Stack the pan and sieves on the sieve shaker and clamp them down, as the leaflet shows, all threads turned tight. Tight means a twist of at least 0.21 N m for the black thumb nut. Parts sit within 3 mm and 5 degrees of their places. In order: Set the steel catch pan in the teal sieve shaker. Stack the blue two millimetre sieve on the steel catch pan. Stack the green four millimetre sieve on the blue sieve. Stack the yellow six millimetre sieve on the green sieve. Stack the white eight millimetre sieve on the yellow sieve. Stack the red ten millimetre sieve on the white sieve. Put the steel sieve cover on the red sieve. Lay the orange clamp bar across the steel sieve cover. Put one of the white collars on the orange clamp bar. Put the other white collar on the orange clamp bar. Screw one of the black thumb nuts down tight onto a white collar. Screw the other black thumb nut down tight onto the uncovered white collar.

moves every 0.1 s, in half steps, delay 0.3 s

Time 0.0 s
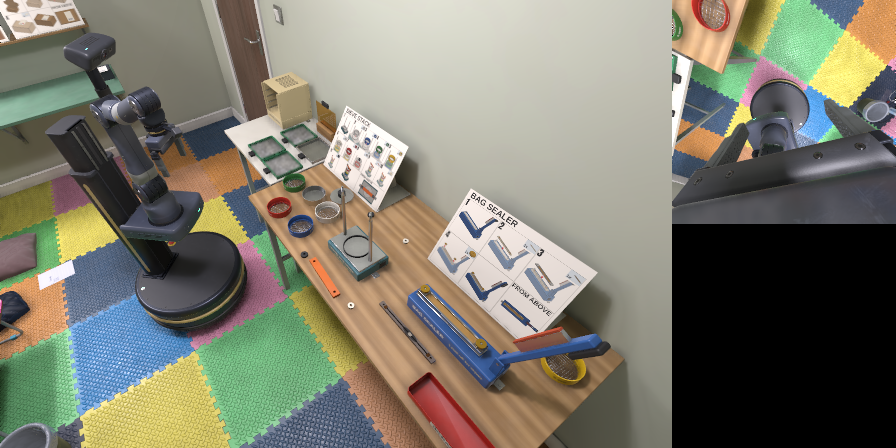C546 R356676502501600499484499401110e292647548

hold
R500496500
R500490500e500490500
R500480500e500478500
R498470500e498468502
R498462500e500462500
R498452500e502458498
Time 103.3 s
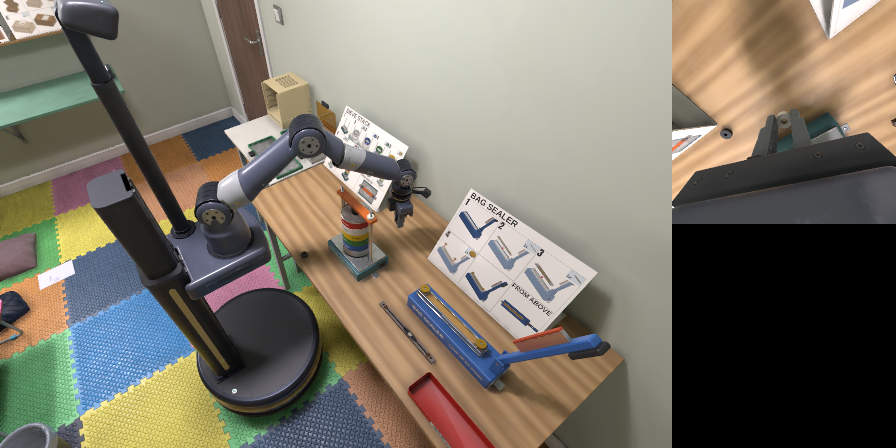C546 R547730477501600500526500404020e473626465

R458402496500488500500
R458402496500488500500
R460404497500488502500
R462408497500490502500
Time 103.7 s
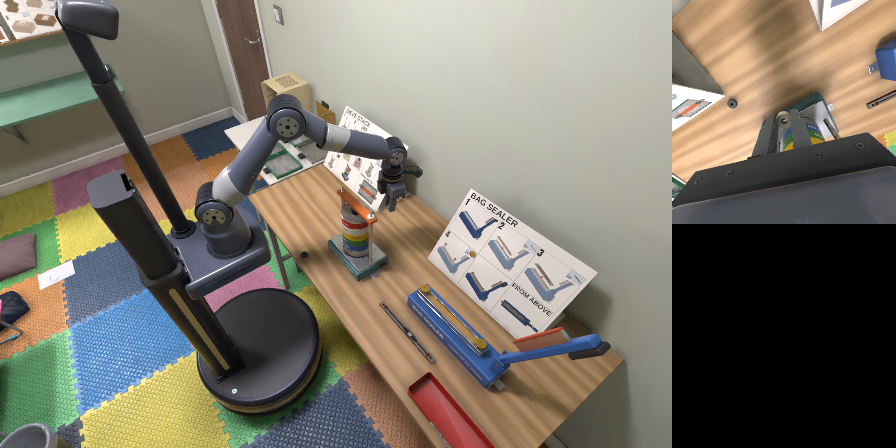C546 R538709476502600500535499406020e460612463

R466420497500492500500
R472436498500494500500
R480452498500494500500
R488472499
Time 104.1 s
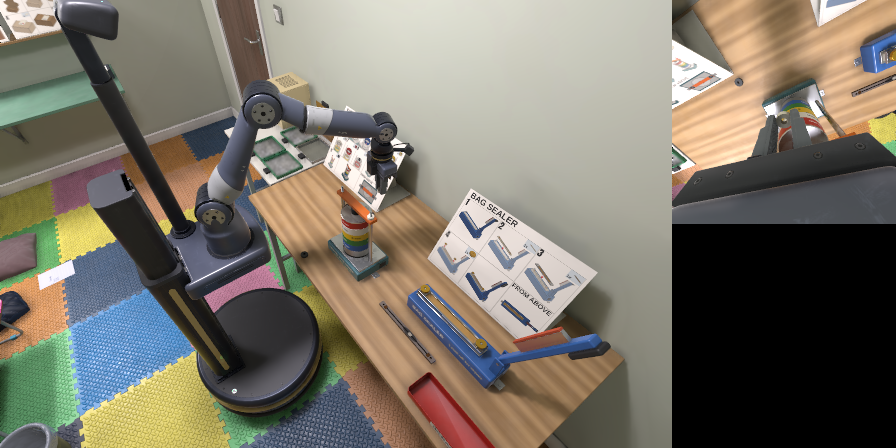C546 R530691476501600500542499409020e451605462

R494484499
R496492500
hold
hold
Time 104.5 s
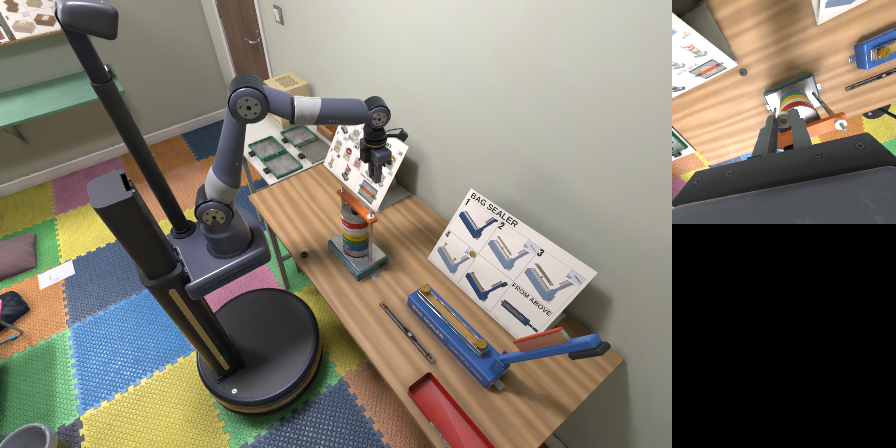C546 R526681475501600500546499411020e445601461

R500498498
B499501500
B492506500
B481515500
B470525500
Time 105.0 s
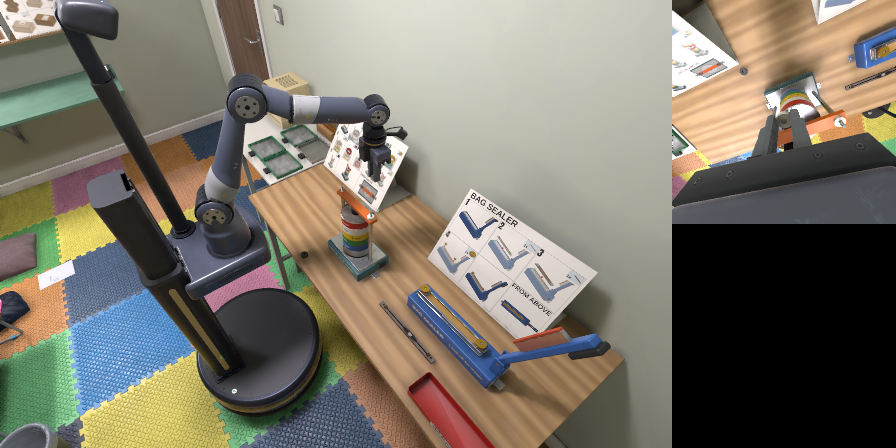C546 R525679475501600500546499411020e444601461

B464530500
B464529500
B472522500
B484512500
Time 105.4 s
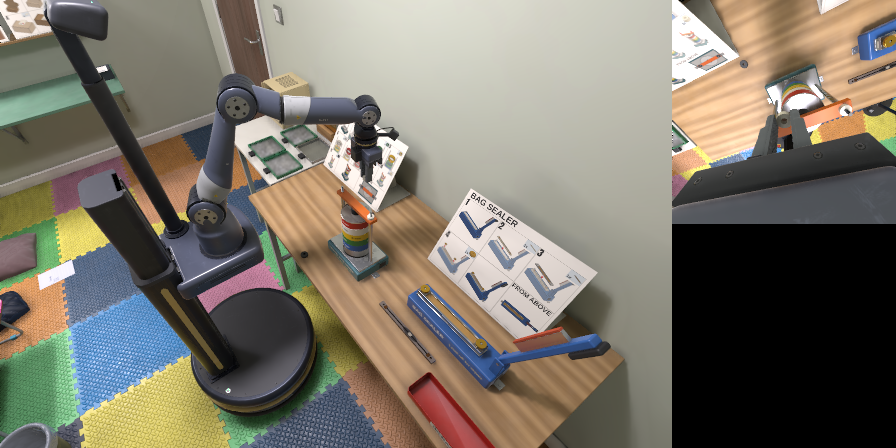C546 R513679476501600500546500411020e429600463

hold
hold
hold
hold
